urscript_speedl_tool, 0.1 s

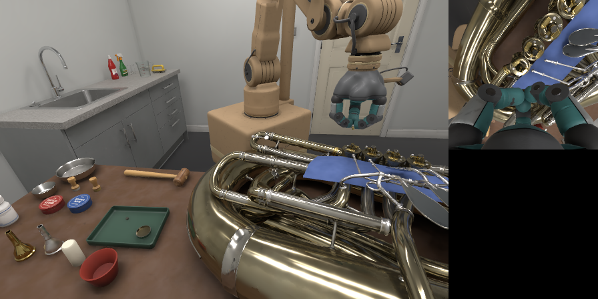R 288 221 483, 1 100 -6, -46 -5 -88, 3, tips 0 -10 109, 12 7 111, -11 6 111. Camera 511, -4 49 87, 100 8 0

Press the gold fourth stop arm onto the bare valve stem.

speedl(in_tool([0.009, -0.019, 0.025, 0.10, -0.06, -0.07]), a=5)
rq_move(255)
set_thumb([0.000, 0.000, 0.000])
set_index([0.000, 0.000, 0.000])
set_middle([0.000, 0.000, 0.000])
